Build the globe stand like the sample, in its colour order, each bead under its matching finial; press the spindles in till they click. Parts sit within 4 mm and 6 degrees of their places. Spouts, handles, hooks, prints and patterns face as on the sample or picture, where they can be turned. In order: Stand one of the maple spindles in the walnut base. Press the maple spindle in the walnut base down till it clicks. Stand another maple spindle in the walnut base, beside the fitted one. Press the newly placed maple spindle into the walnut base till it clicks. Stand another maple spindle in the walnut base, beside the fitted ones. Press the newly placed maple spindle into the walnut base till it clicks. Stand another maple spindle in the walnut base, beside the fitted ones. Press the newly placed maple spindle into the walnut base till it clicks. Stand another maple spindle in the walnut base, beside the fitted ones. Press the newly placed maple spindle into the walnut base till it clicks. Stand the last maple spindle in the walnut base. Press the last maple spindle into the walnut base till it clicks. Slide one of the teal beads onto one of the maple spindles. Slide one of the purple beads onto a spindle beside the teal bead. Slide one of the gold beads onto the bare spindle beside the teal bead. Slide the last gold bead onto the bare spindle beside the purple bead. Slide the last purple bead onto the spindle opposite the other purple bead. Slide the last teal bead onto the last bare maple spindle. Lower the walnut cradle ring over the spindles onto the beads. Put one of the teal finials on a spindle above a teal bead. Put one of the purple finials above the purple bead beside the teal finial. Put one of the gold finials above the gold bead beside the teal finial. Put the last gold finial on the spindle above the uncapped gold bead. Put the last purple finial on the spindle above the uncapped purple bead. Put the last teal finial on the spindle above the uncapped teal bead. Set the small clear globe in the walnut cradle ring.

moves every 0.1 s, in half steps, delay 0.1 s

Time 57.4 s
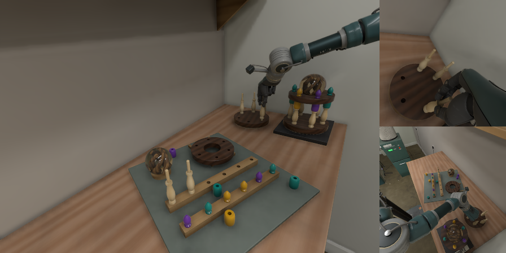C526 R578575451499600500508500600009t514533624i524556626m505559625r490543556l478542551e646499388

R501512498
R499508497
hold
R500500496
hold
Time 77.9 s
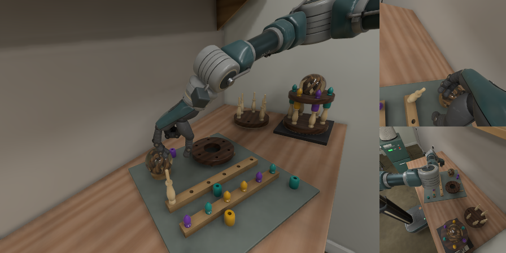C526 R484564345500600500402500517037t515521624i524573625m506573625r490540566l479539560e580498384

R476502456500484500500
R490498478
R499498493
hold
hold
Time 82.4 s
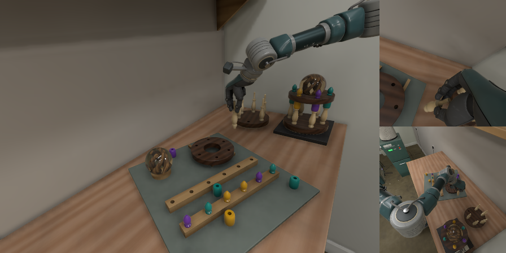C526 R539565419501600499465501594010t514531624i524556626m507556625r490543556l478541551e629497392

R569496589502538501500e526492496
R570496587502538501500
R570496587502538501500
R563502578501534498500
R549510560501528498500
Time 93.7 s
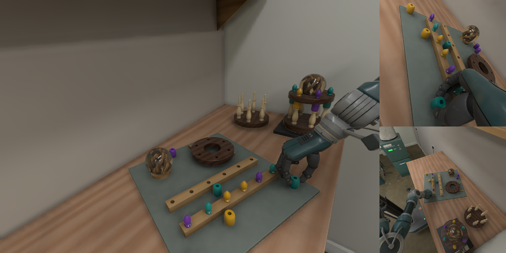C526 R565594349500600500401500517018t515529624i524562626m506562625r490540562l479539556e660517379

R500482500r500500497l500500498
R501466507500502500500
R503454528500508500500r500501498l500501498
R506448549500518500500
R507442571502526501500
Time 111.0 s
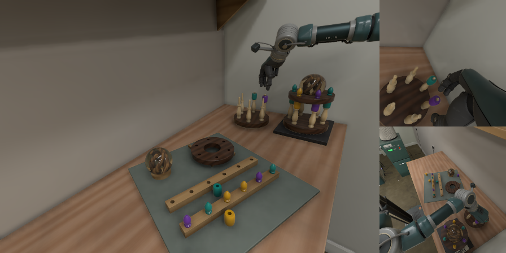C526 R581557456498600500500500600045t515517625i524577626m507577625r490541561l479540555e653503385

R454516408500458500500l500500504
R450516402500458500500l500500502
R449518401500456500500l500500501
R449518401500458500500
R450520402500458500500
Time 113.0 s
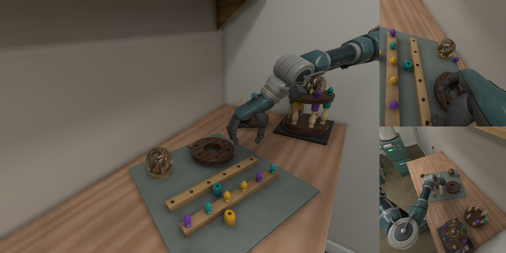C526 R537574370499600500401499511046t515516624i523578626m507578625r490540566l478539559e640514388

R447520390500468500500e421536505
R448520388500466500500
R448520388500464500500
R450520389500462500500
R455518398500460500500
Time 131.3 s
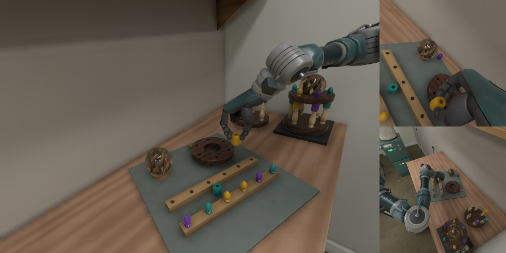C526 R529565370498600501416498554018t515529624i524562626m506562625r490543556l478541551e626516390

R557488592500540500500
R558486595500542500500
R561486596502540501500
R561484596502538501500
R563486597502538501500
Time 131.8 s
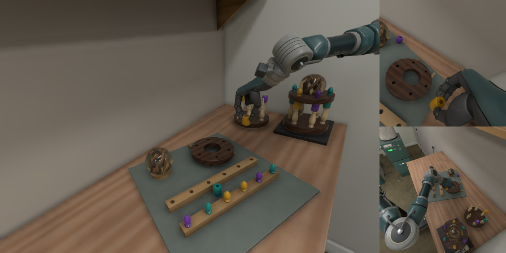C526 R544562394497600501439497579018t515529624i524562626m506562625r490543556l478541551e641510388

R561486596500538500500
R561486596500538500500
R562486595500538500500
R563484597502538501500
R561484596502538501500
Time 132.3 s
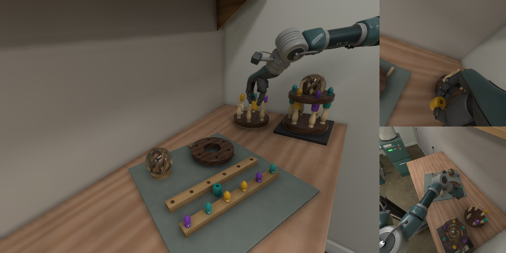C526 R559559419497600502468498595018t515529624i524562626m506562625r490543556l478541551e651505386

R561486596502538501500
R560486594502538501500
R558486589500538500500
R553490577500536500500
R538504557502524501500
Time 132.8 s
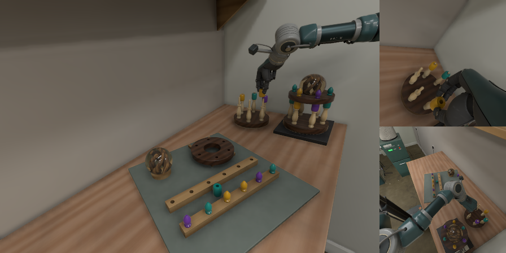C526 R574556444497600502501498600018t515529624i524562626m506562625r490543556l478541551e653503385

R523518532502512501500
R510518511
hold
hold
hold
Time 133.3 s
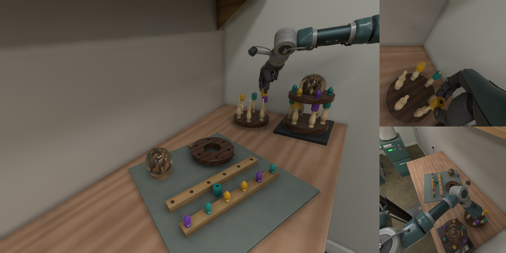C526 R578559451497600503509497600018t515529624i524562626m506562625r490543556l478541551e652504385

hold
R500506496503500499500
R500514496504500500500
R500518496
R500512496
R500512496
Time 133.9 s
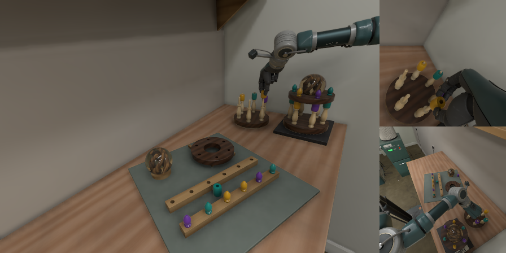C526 R578561450497600505509495599018t515529624i524562626m506562625r490543556l478541551e652505385

R500516496
R501520498
R501520498t502512497i499491497
R501520498
R502522496
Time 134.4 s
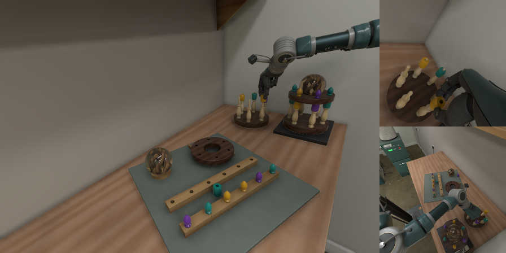C526 R578566450497600505509496600018t515529624i524562626m506562625r490543556l478541551e651506385

R502522496
R502520496
R499512497
hold
hold
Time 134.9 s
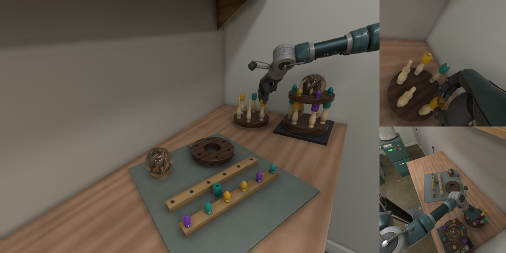C526 R578571450497600505509495600018t515529624i524562626m506561625r490543556l478541551e651507385

hold
R502500496t501507499i499496499m500497499
R502502496t499500500i500499500m500499500e497494503
Rt500499500i500501500m500501500
R499498497t500499500i500502500m500502500
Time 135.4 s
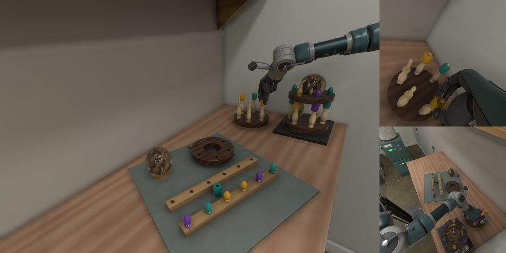C526 R578571450497600505509495599020t515527625i524562626m506562625r490543556l478541551e651507386

R499482497t500498500i500503500m500503500
R497460497t500498500i500503500m500503500
R489436491t500492500i500509500m500509500r500500503l500499501
R476426485500498500500t500490500i499512500m500513500r500499504l501498505
R457444478500490500500t500493500r500498507l500499504
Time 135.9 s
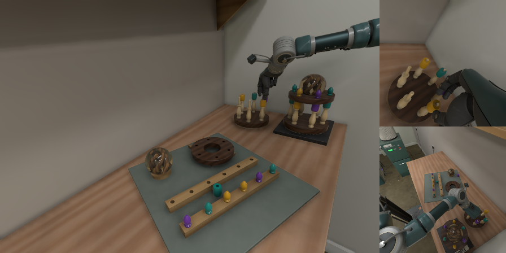C526 R577563450497600505509495599033t515522625i524570626m506569625r490542557l478541552e651505386

R441474471500480500500l500499503
R423502462498472499500r500501503l500500502
R410516456498470499500r500500502
R402524450500468500500r500500502l501500502
R400528449501470498500r500499502
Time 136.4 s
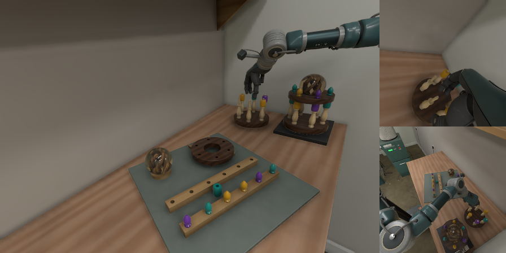C526 R559560442497600503489496599046t514517625i523577626m506578625r490541564l478540557e644507388

R400528449501470498500l500500502
R400526449500470500500
R402526450500470500500r500500501
R404526451498470499500
R402526450498470499500
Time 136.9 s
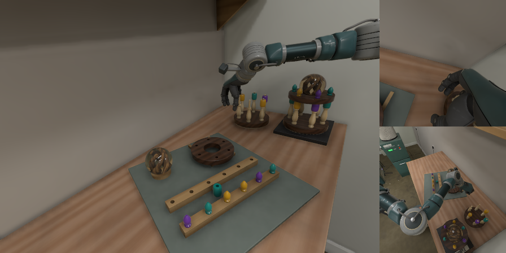C526 R534567429497600503464497593046t514517625i523577626m506578625r490540566l478540559e629513390

R402526450500470500500
R400526449500470500500
R402526450501470498500
R402526450501470498500
R401526452500470500500
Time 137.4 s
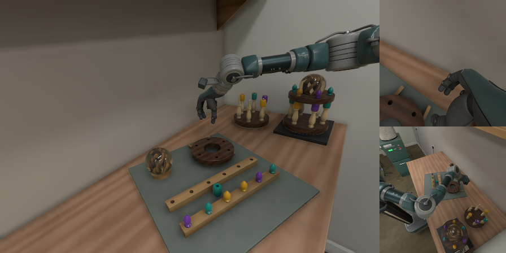C526 R509574417499600501440498580046t514517625i523577626m506578625r490541566l478540559e610519389

R401526452500470500500
R402526450500470500500
R402526450500470500500
R402526450500472500500
R405524452500472500500
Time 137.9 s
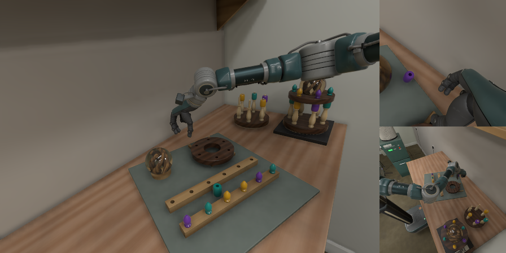C526 R484581406500600500422500562046t514517625i523577626m506578625r490541566l478540559e589523383

R411522455500472500500
R427518462500478500500
R447514471502484501500
R473506483501492503500
hold
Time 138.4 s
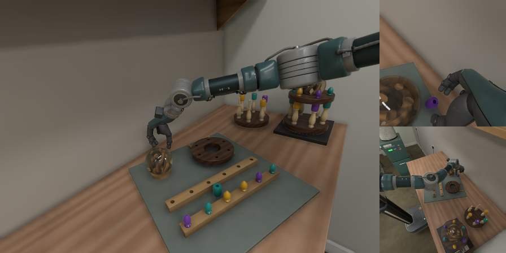C526 R466587397501600500411501546046t514517625i523577626m506578625r490541566l478540559e569524372

R502498496
hold
hold
hold
hold
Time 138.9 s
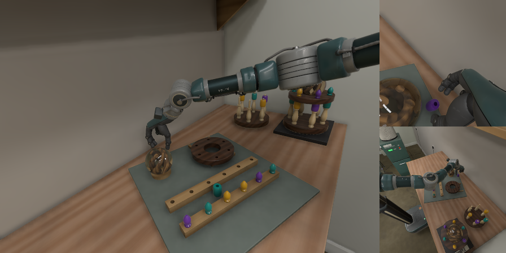C526 R465587396500600500411500546046t514517625i523577626m506578625r490541566l478540559e568524371

hold
R502498496
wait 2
R500512500t501505500i500494500m500495500
R499526502501500498500
R500536500t500505500i500494500m500495500
R499532497t500505500i500493500m500495500
R502520496t500505500i500493500m500495500
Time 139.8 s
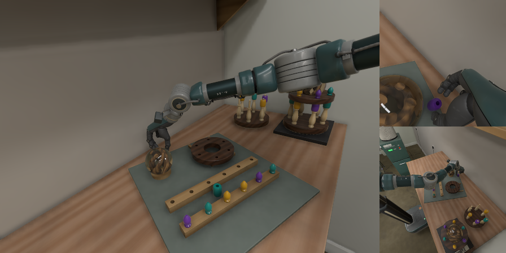C526 R465591397500600500411500546036t515521625i523571626m506573625r490541566l478540559e566526369

Rt500505500i500493500m500495500
Rt500505500i500493500m500495500
Rt500505500i500493500m500495500
Rt500501500i500498500m500495500
Ri500499499m500495500
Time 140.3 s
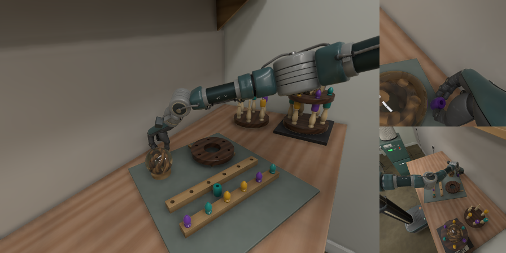C526 R465594397500600500411500546022t515527625i524562626m506565625r490541566l478540559e565527368

Rm500495500
Rt500506499i500495499m500499499
Rt501511497i499493498m500498498r500500498l501500499
Rt501514497i499492498m500497498r500500497l501500497
Rt501512497
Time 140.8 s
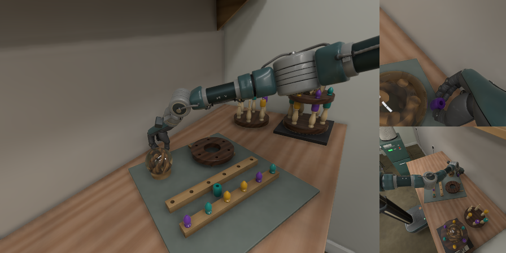C526 R465594397501600500411500546019t515527625i524560626m506562625r490541566l478540559e565527368

R503490497r500500497
R506474501r500500497l501500498
R519462511500504500500m500495498l501501498
R541462526500514500500t502511497r500500497l500501498
R565466541500524500500
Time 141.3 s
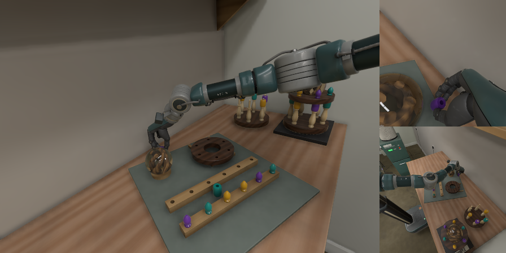C526 R466590398500600500411500546018t514528625i525560626m506562625r490540561l479540555e568525370

R580466555500532500500r500501497l500500498
R589464561500534500500t503513497i498492498
R591464562500534500500t503514497m499494498r500501498l500501498
R591464562500534500500i498491497r499501498
R591464562501534498500t502511497i498493497m500496498
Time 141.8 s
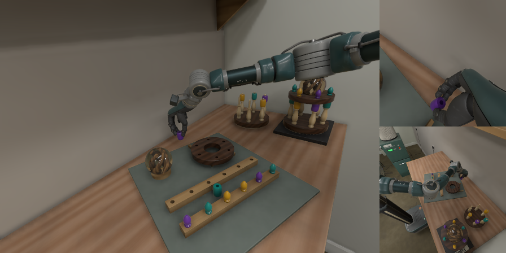C526 R485581412500600500426500567018t515528625i525560626m506562625r490541558l479541552e585521382

R592464562501534498500r500501499
R591462562498534499500r500501499l500500499
R592464562498534499500i499493498
R591464562501534498500
R591464562501534498500
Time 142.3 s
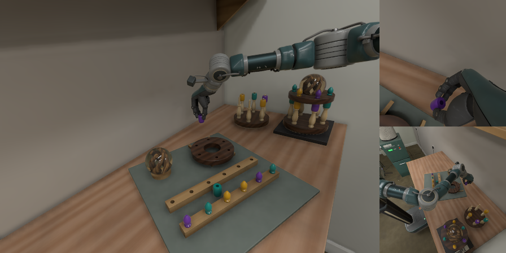C526 R508573429500600500449500586019t515527624i524560626m506562625r490543556l478542551e602516389

R590462563501534498500
R591462562500534500500
R591464562500534500500
R592464562500534500500
R592464562501536498500
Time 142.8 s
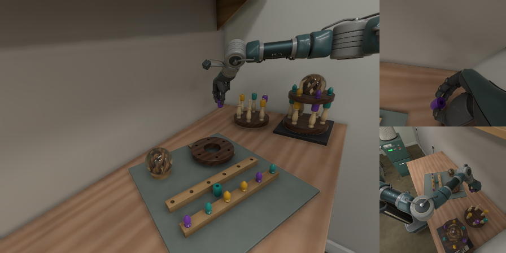C526 R530564445500600500477500597018t515528624i525560626m507562625r490543556l478542551e615511391

R587464560501534498500
R580466555500534500500
R568480544500528500500
R547504528501516498500
R524514515503506499500
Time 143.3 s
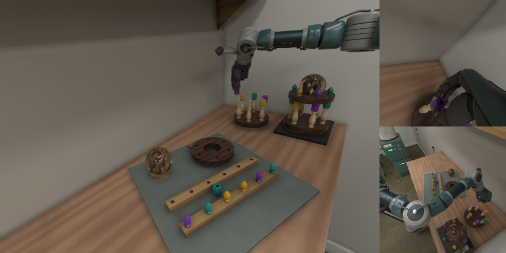C526 R551556460500600500506500600018t515528624i525560626m507562625r490543556l478542551e622508392

R507510503
hold
hold
hold
R502502496501500503500
